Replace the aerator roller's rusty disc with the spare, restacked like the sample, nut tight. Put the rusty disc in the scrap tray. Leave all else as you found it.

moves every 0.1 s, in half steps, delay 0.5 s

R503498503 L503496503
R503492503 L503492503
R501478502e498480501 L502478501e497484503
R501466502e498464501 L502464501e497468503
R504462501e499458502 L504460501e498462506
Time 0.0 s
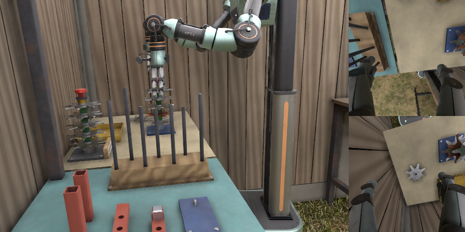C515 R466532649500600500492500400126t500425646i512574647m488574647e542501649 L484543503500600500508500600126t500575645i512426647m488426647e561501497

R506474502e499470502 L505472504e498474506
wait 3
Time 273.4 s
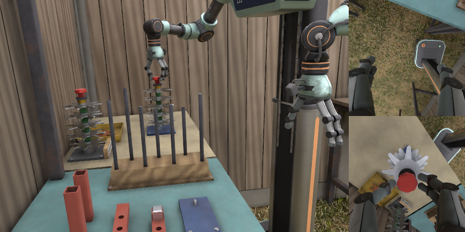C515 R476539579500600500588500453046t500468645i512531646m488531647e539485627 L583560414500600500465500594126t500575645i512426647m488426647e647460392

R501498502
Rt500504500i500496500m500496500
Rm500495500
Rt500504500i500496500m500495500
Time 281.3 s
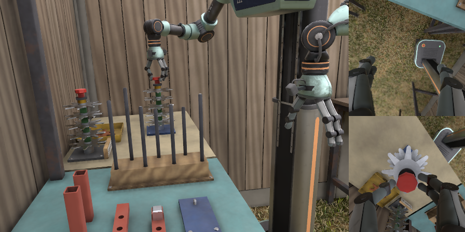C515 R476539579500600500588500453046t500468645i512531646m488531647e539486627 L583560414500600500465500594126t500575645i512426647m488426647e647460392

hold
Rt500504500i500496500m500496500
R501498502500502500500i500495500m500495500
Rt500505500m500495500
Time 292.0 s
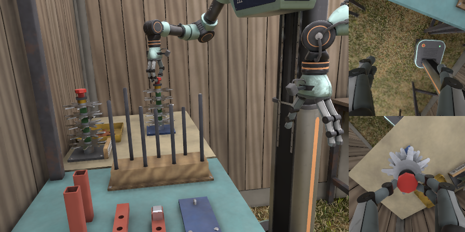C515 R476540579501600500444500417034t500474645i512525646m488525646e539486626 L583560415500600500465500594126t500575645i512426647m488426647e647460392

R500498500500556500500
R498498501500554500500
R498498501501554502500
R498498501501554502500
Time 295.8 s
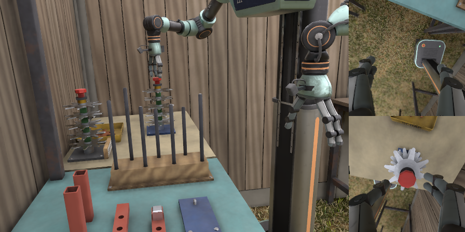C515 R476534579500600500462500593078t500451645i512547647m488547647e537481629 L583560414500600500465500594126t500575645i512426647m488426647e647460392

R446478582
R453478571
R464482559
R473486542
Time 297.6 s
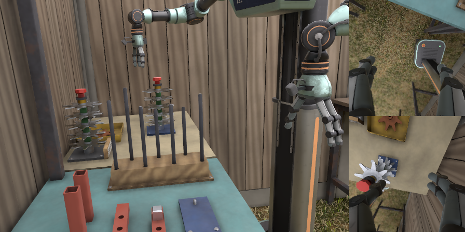C515 R453524609500600500462500593089t500446645i512553647m488552647e528463635 L583560414500600500465500594126t500575645i512426647m488426647e647460392

done
